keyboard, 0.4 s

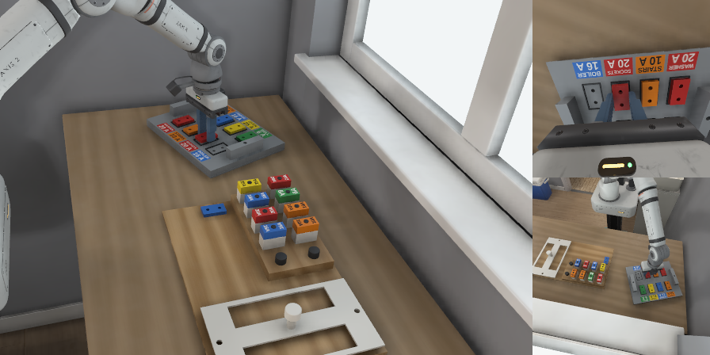R -95 734 1232, 1 100 1, -64 0 77, 27. Camera 776, 4 57 82, 100 -7 0

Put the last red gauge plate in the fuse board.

> f6 x4
